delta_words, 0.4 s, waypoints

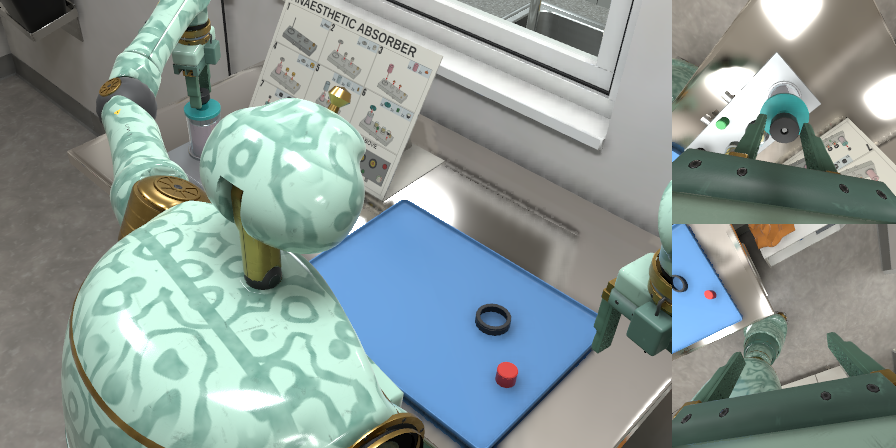R 310 632 491, 0 100 0, 55 0 -84, 110. L -264 818 1324, 0 100 0, 20 0 98, 46. Base. Camera 993, 0 66 75, 100 0 0

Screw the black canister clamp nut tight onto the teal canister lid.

R right 0 L right 0 ccw 22 B500500500
